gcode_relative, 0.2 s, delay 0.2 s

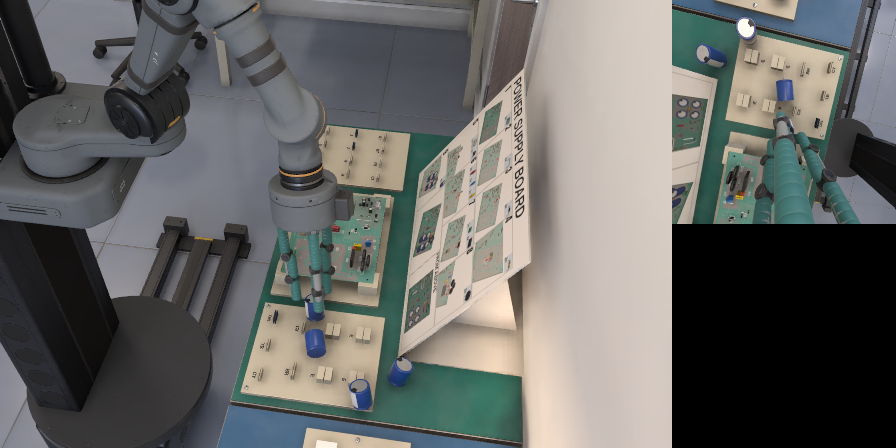R 514 -164 854, 11 -28 -95, -58 -80 17, 42. Base. Camera 655 -861 1775, -10 67 -73, 99 15 0

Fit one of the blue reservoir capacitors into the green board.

G91 G1 X0.4 Y-0.6 Z-2.7
